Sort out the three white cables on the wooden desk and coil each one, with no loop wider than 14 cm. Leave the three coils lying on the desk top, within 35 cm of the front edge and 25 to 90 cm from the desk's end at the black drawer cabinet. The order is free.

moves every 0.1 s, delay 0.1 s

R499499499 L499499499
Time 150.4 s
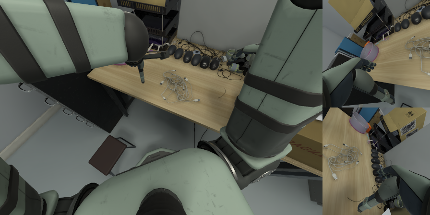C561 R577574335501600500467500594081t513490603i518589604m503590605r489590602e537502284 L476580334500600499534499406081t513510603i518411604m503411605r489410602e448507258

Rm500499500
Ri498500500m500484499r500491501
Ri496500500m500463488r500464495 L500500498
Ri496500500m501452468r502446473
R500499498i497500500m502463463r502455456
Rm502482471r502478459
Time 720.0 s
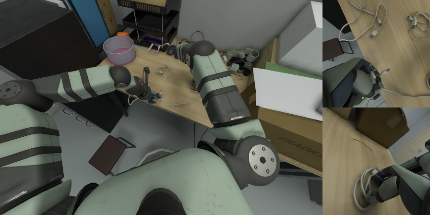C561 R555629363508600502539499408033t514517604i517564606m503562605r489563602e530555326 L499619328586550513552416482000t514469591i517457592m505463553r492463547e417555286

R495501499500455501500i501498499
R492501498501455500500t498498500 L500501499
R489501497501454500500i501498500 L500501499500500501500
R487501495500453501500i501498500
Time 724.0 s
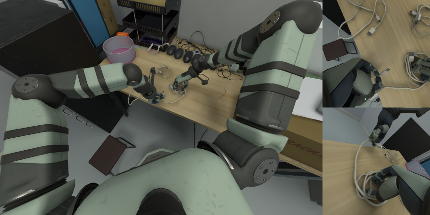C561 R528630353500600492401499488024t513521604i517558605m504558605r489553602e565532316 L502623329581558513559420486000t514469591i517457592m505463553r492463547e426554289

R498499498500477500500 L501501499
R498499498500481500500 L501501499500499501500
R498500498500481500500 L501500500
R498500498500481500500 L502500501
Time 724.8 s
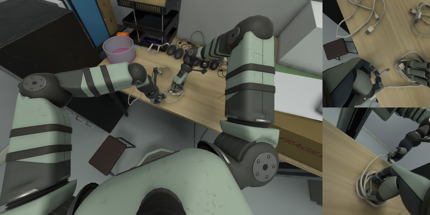C561 R526629353505600493432499427024t513521604i517558605m504558605r489553602e553541323 L504624331579559513561421489000t514469591i517457592m505463553r492463547e430554290

R496500498501458500500 L504500502499498501500
R496500498500456500500 L505500502499498500500
R496500498500455500500 L505499503499498501500
R496500498500455500500 L504499502498498501500
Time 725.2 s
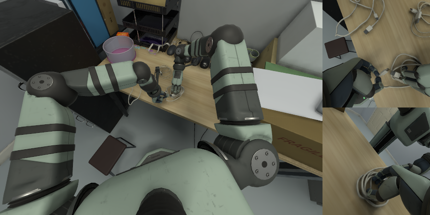C561 R525629353508600498489499401024t513521604i517558605m504558605r489553602e539546325 L507624332578561515562422492000t514469591i517457592m505463553r492463547e434554291

R497500498501461500500 L503499501
R498500498501476500500 L502500501499499500500
R499500498500489500500 L502500500
R500500499500496500500 L501500500
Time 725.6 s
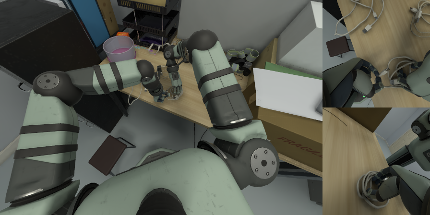C561 R524629353508600501529499404024t514521604i517558605m504558605r489553602e527547323 L508625333578561515563422494000t514469591i517457592m505463553r492463547e436554291

hold
hold
R500500498500507500500
R501500498500514500500
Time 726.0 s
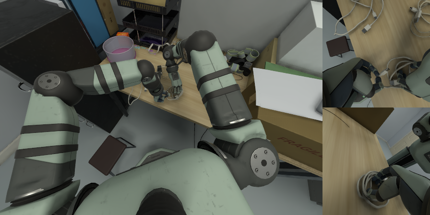C561 R524629353508600501529499404024t513521604i517558605m504558605r489553602e527547323 L508625333578561515563422494000t514469591i517457592m505463553r492463547e436554291

R501500498500517500500
R501499498500517499500
R500497498500517499500
R500496498501517500500
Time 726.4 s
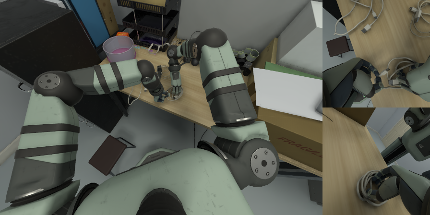C561 R524629352509600498501498400024t513521604i518557605m504558605r489553602e535547324 L508625333578561515563422494000t514469591i517457592m505463553r492463547e436554291

R500494498501516500500
R500492498500514500500
R500488498500513500500
R500485498500511500500t500496500i500504500m500504500r500508500
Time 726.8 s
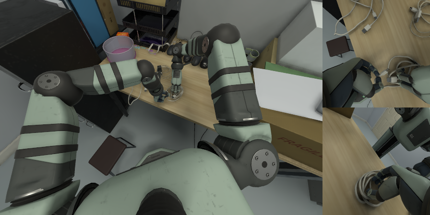C561 R524626352508600497479499402024t513521604i518558605m504558605r489553602e541543324 L508625333578561515563422494000t514469591i517457592m505463553r492463547e436554291

R499482498500510500500
R499481498500508500500m500504500r500508500
R499487498500505500500r500505500
R500495498
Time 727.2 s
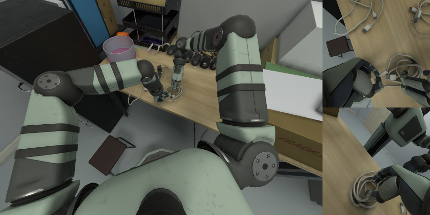C561 R524619352508600496468499405032t513517604i518561605m504562605r489561602e546539322 L508625333578561515563422494000t514469591i517457592m505463553r492463547e436554291

hold
hold
hold
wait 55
R508496499500507500500 L499498500500501500500
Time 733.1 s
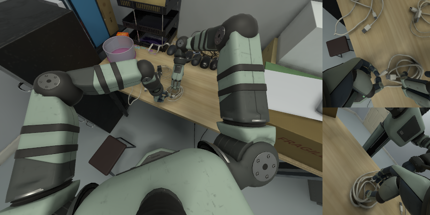C561 R524619352508600496468499405032t513517604i518561605m504562605r489563602e546539322 L508625333578561515563422494000t514469591i517457592m505463553r492463547e436554291

R516492500500515500500 L499497502500502500500
R520491499501519500500 L500497504501502500500
R519492498501519500500 L501498505501503500500
R517494498500518499500 L500498507500504500500
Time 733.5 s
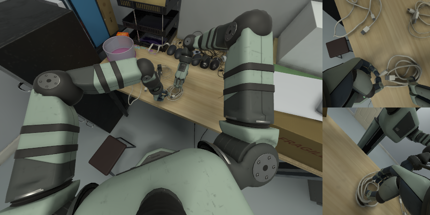C561 R531617352506600495448499414032t513517604i518561605m504562605r489563602e554534320 L508624335578561513563422492000t514469591i517457592m505463553r492463547e436553291

R516495498500518499500 L501498509500505500500
R516496497500518500500 L502499511500506500500
R516496496500518500500 L503499512500507500500
R516497496500518500500 L504499511500507500500
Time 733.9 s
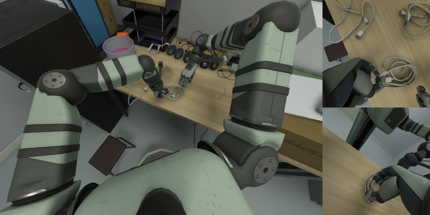C561 R538615351505600493427499431032t513517604i518561605m504562605r489563602e562530316 L509624339579561507562422488000t514469591i517457592m505463553r492463547e441553292

R514497496500518500500 L504499510501507500500
R513497495500518500500e519493488 L504500509501507500500
R512497495500517500500 L504500508500507500500
R508498496500511500500 L505500507500507500500
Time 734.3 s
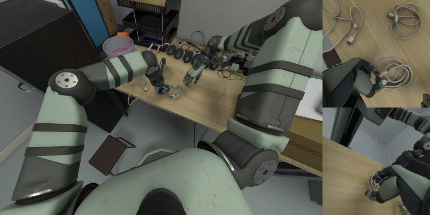C561 R543614350503600492413499451032t513517604i518561605m504562605r489563602e568527312 L510624343579562499560422482000t514469591i517457592m505463553r492463547e445553292

L505500507501507500500
L503500504
hold
hold
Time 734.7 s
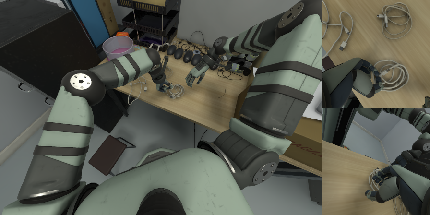C561 R545614349502600492409499459032t513517604i518561605m504562605r489563602e570526310 L512624346578562492559423476000t514469591i517457592m505463553r492463547e451554292

hold
hold
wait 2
L500499498500501500500
hold
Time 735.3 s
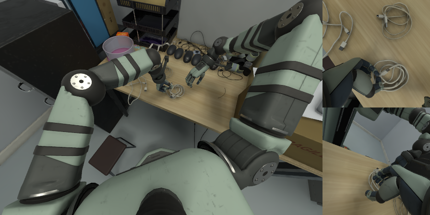C561 R545614349502600492409499459032t513517604i518561605m504562605r489563602e570526310 L512624346578562492559423476000t514469591i517457592m505463553r492463547e451554292

hold
L499499499
Lt501495497i500504496m500500501r500501501
Lt501504499i499494499m500501505r500502504
Lt500511499i497483500m500499506r500502506
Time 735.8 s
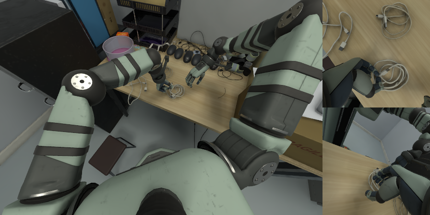C561 R545614349502600492409499459032t513517604i518561605m504562605r489563602e570526310 L512624346578562492558423476000t513469590i516456591m505463554r492464548e451554292

Lt500515500i498482500m500501507r500500506
Lt500513501i498484500m500500505r500501505
Li499493499m500501504
Lt500503500
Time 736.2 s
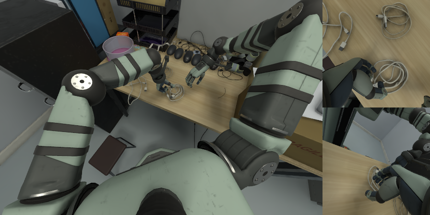C561 R545614349502600492409499459032t513517604i518561605m504562605r489563602e570526310 L512624346578562492558423476022t514484591i513437591m505463561r492466555e451554292

hold
hold
hold
hold
